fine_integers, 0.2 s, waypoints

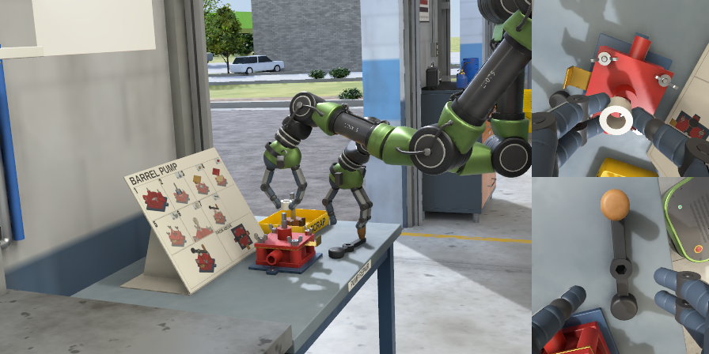R 482 -199 80, 0 0 -100, -90 44 0, 62, tips 0 -40 146, 12 38 147, -12 39 146. L 625 -86 159, 0 0 -100, 100 -2 0, 17, tips 0 16 145, 12 -18 147, -12 -18 146. Camera 406 1560 546, 15 -97 -19, -99 -15 -6
48171,-19920,8038,-16568,26654,-35,6195,0,-4047,14587,1151,3842,14664,-1152,3874,14649,62545,-8564,15852,-22433,-21966,29,1669,0,1593,14459,1151,-1752,14671,-1152,-1821,14630

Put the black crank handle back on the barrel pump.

48151,-19896,8051,-16567,26652,-36,6206,0,-4043,14585,1152,3877,14667,-1151,3867,14654,63434,-10302,15178,-22479,-21999,24,177,0,264,13928,1151,-448,14242,-1151,-767,14268
